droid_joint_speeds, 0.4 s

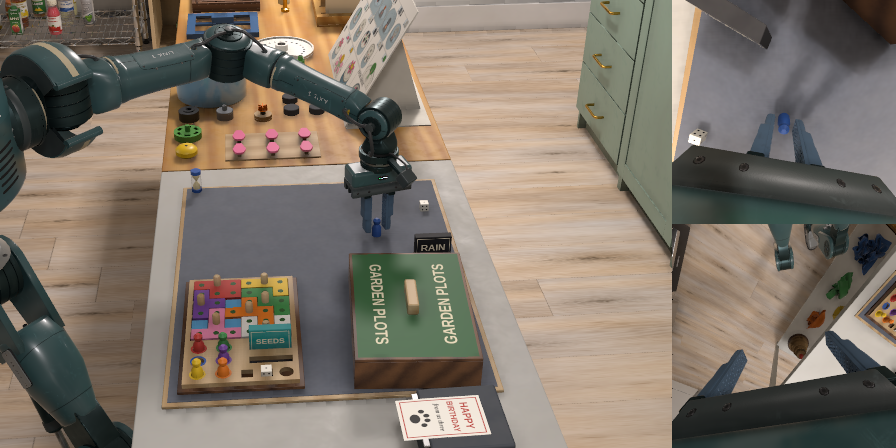R joints 129 50 -102 114 -60 97 -116, 369 -194 283, 0 0 -100, 0 100 0, 110. L joints 94 80 -109 69 -84 76 -43, 403 612 33, 0 0 -100, -52 -86 0, 26. Torso joints 319. Base. Camera 1337 -640 993, -54 66 -53, 77 64 0

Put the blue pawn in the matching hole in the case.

[0.00, 0.00, 0.00, 0.00, 0.00, 0.00, 0.00, 0.00, -0.02, -0.01, -0.01, -0.01, 0.01, -0.02, 0.00, 0.76, 0.000, 0.000, 0.000, 0.000]
